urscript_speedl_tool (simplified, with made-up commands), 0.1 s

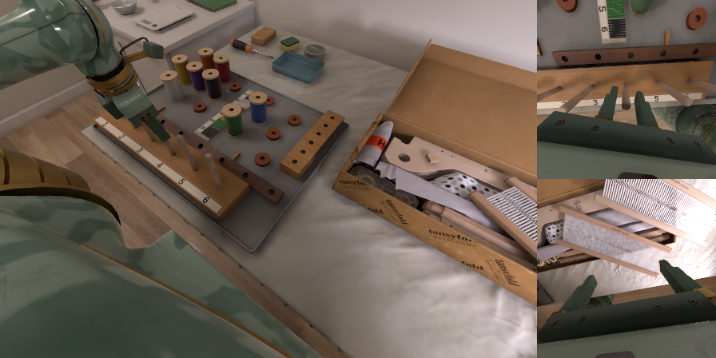R 583 139 -4, 0 100 0, 81 0 -59, 110. L -240 337 345, 12 99 10, 61 1 -80, 30. Base. Head 36 57. Camera 462, 0 84 54, 100 0 0

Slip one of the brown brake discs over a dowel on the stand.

right: speedl(in_tool([0.000, 0.000, 0.000, 0.00, 0.00, 0.00]), a=5)
right: rq_move(0)
left: speedl(in_tool([0.017, -0.001, -0.081, 0.00, 0.00, 0.00]), a=5)
left: rq_move(185)
set_base([0.000, 0.000, 0.00])
set_head([0.00, 0.00])
